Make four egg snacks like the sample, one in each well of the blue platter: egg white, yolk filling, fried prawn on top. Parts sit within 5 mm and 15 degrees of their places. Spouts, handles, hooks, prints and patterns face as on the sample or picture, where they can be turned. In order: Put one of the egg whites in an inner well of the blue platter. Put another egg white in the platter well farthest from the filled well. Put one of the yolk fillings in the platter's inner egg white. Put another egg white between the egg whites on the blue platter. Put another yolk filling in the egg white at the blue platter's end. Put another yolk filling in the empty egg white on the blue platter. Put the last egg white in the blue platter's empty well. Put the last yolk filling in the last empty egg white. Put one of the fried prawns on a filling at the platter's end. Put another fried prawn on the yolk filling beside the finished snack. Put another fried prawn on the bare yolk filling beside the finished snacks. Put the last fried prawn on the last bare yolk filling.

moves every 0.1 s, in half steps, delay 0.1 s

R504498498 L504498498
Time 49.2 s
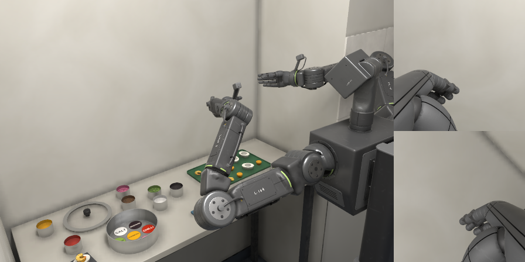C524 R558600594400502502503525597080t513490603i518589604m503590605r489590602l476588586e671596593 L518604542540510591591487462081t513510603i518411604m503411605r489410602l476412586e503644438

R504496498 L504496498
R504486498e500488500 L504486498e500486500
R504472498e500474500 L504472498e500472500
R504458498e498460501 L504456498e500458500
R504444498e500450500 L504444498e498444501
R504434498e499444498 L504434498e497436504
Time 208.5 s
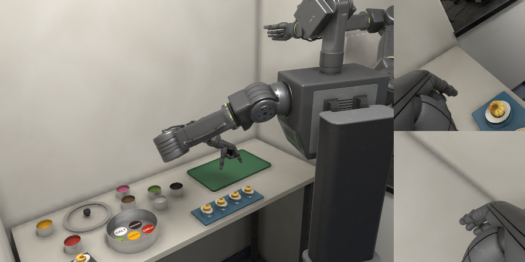C524 R567557615406502534533525591080t513490603i518589604m503590605r489590602l476588586e674553578 L524684570514596476413500451060t512511603i513412604m505463563r491466556l482467550e472627504

hold
hold
hold
hold
hold
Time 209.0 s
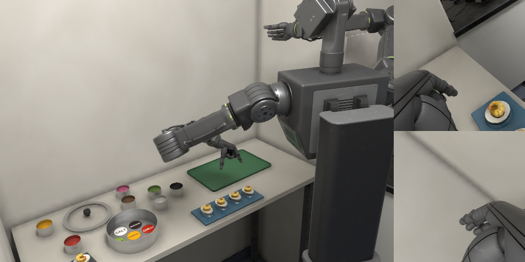C524 R567557615406502534533525591080t513490603i518589604m503590605r489590602l476588586e674553578 L524684570514596476413500451060t512511603i513412604m505463563r491466556l482467550e472627504

done
